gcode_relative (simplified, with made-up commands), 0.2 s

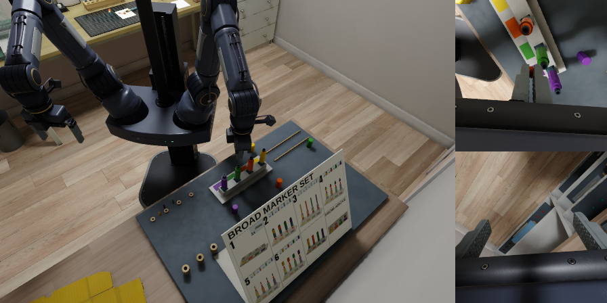R 390 -200 1077, 0 0 -100, 0 100 0, 110. L 355 367 1019, 0 0 -100, 98 18 0, 5. Base. Camera 905 366 1726, -62 -4 -78, -9 100 2

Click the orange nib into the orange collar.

T2 G91 G1 X-12.9 Y31.8 Z4.3 A-0.4 B-0.3 C1.7 S0.0
